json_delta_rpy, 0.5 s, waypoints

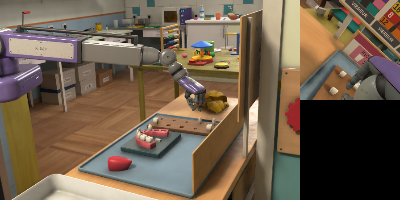R 845 -27 88, -1 0 -100, 93 -37 0, 0, tips 15 37 120, 16 61 122, 6 35 85, -8 31 77, -18 32 68. Base. Camera 786 -1348 539, -9 95 -30, 100 8 -5

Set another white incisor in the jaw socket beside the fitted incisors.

{"arm": {"position": {"x": 12.7, "y": 9.4, "z": -12.6}, "rotation": {"roll": 0.1, "pitch": -0.2, "yaw": -0.6}, "grip": 0.07, "thumb": {"thumb_x": -1.0, "thumb_y": -7.0, "thumb_z": 2.0}, "index": {"index_x": -1.0, "index_y": 5.0, "index_z": 1.0}, "middle": {"middle_x": 0.0, "middle_y": 1.1, "middle_z": 2.4}, "ring": {"ring_x": 0.0, "ring_y": 1.0, "ring_z": 1.0}, "little": {"little_x": 0.0, "little_y": 0.2, "little_z": 2.1}}, "base": {"forward": 0.1, "left": -0.1, "turn_left": 0.0}}
